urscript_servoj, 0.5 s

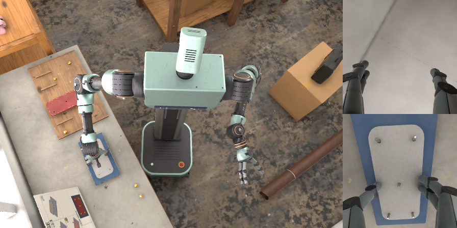R joints -32 41 102 36 -67 71, 244 -429 893, -1 -1 -100, 46 -89 1, 78, tips 0 -48 146, 12 47 147, -12 47 147. L joints -48 25 136 -58 -40 19, 385 370 1171, 90 36 -23, -43 78 -45, 126, tips 0 75 145, 12 -74 147, -12 -74 147. Torso joints 945. Base. Camera 607 -118 2539, -37 6 -93, 0 100 7
servoj([-0.5663, 0.7174, 1.7743, 0.6355, -1.1716, 1.2407]) # right
rq_move(98) # right
set_thumb([0.000, -0.048, 0.146]) # right
set_index([0.012, 0.047, 0.147]) # right
set_middle([-0.012, 0.047, 0.147]) # right
servoj([-0.8397, 0.4351, 2.3787, -1.0167, -0.7020, 0.3247]) # left
rq_move(0) # left
set_thumb([0.000, 0.075, 0.145]) # left
set_index([0.012, -0.074, 0.147]) # left
set_middle([-0.012, -0.074, 0.147]) # left
set_torso([0.945])
set_base([0.000, 0.000, 0.0000])

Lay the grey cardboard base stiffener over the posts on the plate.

servoj([-0.5715, 0.7291, 1.7888, 0.6422, -1.1785, 1.2525]) # right
rq_move(60) # right
set_thumb([0.000, -0.061, 0.145]) # right
set_index([0.012, 0.058, 0.147]) # right
set_middle([-0.012, 0.057, 0.147]) # right
set_base([0.000, 0.000, 0.0001])
